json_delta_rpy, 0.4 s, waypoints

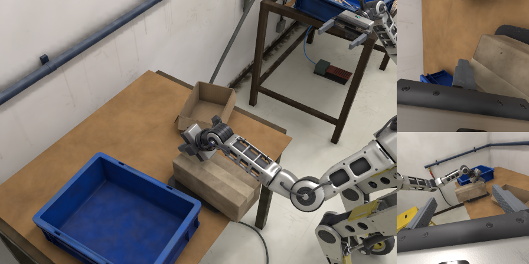R 376 -110 386, 23 97 -10, 97 -23 -4, 110. L 636 390 134, 70 -1 -72, -72 0 -70, 0. Camera 82 1048 1130, 41 -55 -73, -81 -59 -1

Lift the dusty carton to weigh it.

{"right": {"position": {"x": 0.0, "y": -0.1, "z": -0.1}}, "left": {"position": {"x": -10.9, "y": -0.6, "z": 0.3}, "rotation": {"roll": -0.2, "pitch": 0.1, "yaw": -0.1}}}
